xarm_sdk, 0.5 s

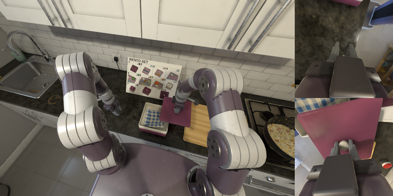R 452 -71 147, 0 -1 -100, 100 0 0, 31. L 339 302 141, 0 -21 -98, -100 0 0, 30. Base. Camera 13 19 828, 57 15 -81, 25 -97 0
right.set_servo_cartesian([451.5, -70.6, 146.7, 179.7, 0.7, 89.9])
right.set_gripper_position(276)
left.set_servo_cartesian([339.3, 302.5, 141.2, -179.9, -12.1, -90.0])
left.set_gripper_position(274)
base.move(0.0, 0.0, 0.0)

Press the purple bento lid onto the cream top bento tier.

right.set_servo_cartesian([451.2, 38.3, 145.4, 179.5, 0.2, 90.5])
right.set_gripper_position(187)
left.set_servo_cartesian([339.8, 302.9, 141.0, -179.9, -12.1, -90.0])
base.move(0.0, 0.1, 0.0)
